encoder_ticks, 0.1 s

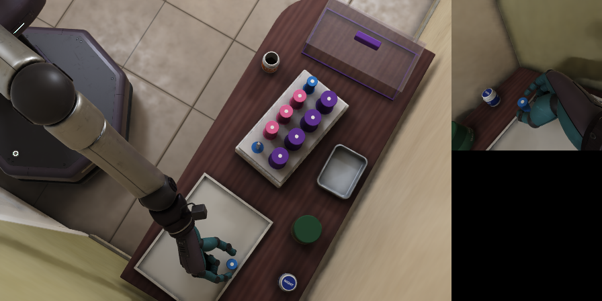R joints -8 74 1 71 30 -27 43, 795 93 72, 61 47 -64, 61 -79 0, 20, tips 15 22 124, 15 71 126, 7 43 74, -10 40 66, -22 39 59. Torso joints 788. Base. Camera 785 86 1463, -13 12 -98, 67 75 0
1958,2887,2057,2860,2394,1742,2535,20,15,22,124,15,71,126,7,43,74,-10,40,66,-22,39,59,788,0,0,2048

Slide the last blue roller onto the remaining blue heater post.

1955,2899,2057,2847,2398,1742,2533,20,15,23,124,16,72,125,7,43,74,-10,40,66,-21,39,60,788,0,0,2048
